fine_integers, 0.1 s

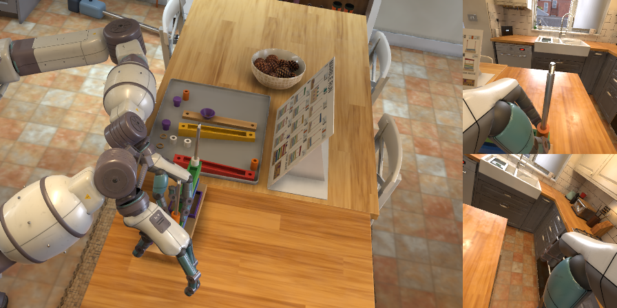R 777 -553 287, 0 0 -100, 87 -50 0, 119, tips 21 -14 152, 30 130 154, 6 130 155. L 779 -269 146, 15 -55 -82, -97 -25 0, 6, tips 22 -38 153, 24 -75 156, 9 -55 79. Base. Camera 816 -1385 1345, 6 75 -65, 99 3 12
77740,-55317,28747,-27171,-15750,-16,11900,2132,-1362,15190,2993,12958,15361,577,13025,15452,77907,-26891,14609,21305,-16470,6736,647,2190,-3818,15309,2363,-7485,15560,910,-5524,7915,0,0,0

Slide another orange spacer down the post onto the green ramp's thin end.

77674,-55339,28771,-27158,-15751,-49,11900,2124,-1353,15192,2996,12954,15362,572,13023,15453,77800,-26854,14535,21311,-16481,6704,0,2191,-4220,15209,2413,-6937,15410,909,-5530,7911,-13,3,-1
